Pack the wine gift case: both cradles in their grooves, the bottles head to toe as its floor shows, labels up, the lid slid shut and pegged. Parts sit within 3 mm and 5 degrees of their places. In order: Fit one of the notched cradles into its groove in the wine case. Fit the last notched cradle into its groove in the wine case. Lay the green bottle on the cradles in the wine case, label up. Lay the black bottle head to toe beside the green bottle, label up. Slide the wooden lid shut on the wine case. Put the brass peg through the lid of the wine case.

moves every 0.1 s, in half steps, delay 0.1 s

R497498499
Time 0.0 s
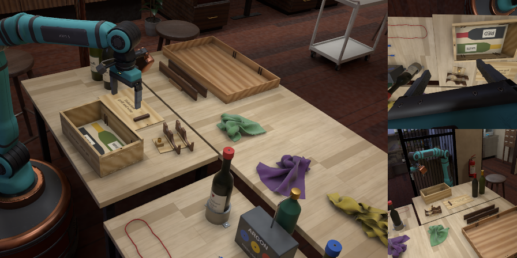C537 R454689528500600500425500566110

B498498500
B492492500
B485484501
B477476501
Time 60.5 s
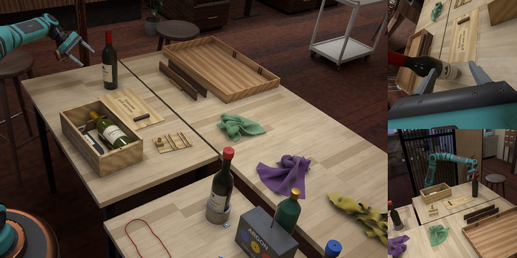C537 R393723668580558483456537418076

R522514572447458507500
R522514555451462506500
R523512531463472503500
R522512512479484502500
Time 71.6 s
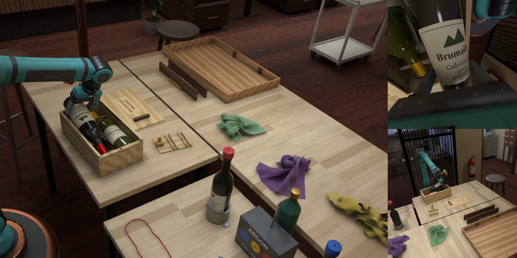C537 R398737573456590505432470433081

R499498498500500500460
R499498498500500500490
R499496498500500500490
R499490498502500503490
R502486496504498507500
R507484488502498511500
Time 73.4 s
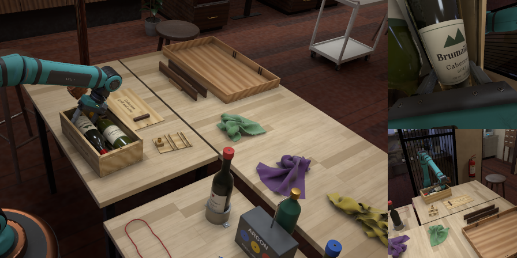C537 R400752570452582469437444446075

R497510502496500493500
hold
hold
hold
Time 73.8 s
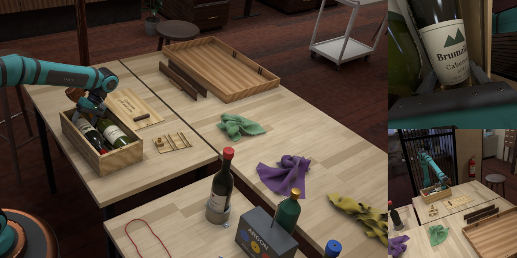C537 R400755571457584466435445448075

R498500501500500500510
R500496500500500500504
R502490503
R506480506
R515464512
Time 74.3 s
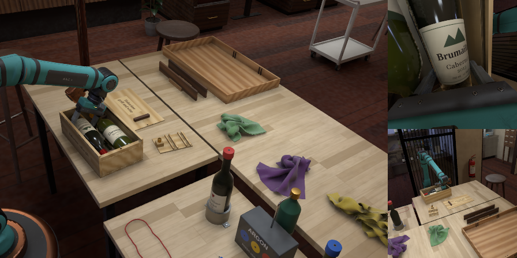C537 R400755571458584466434446448080

R521450517
R528438520499504498500
R528426520500510493500
R537416526498524479500
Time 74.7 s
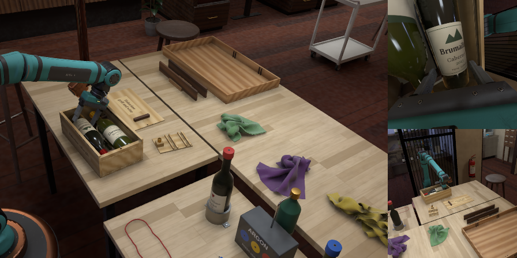C537 R404747574457584466434446449079

R549412534499540467500
R562420543500552457500
R570432544502558456500
R574450547504560456500
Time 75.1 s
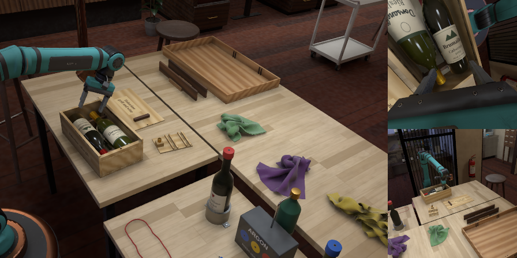C537 R413732580468591475414461467079

R578466549508562458500
R579482551511564459500
R580496552513564462500
R580512552514564464500
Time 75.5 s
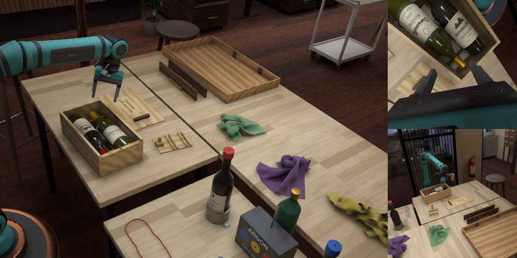C537 R425727588482597487402482497079

R582526554518564466500
R580540552521564467500
R580552552525564469500
R579566551529564471500
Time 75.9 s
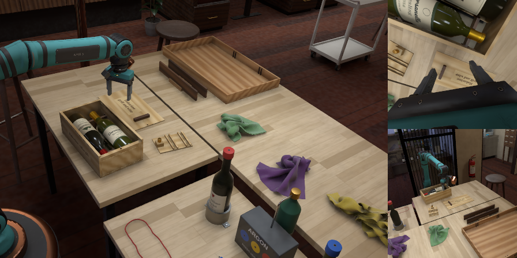C537 R440730597500600500406500535079

R577580550533564473500
R569588546532560476500
R557588539532554479500
R540574528524538486500
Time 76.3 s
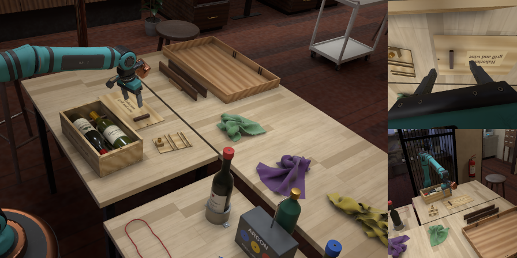C537 R453743606518597513427504568079

R523558516516522492500
R509534506
R501516502
hold
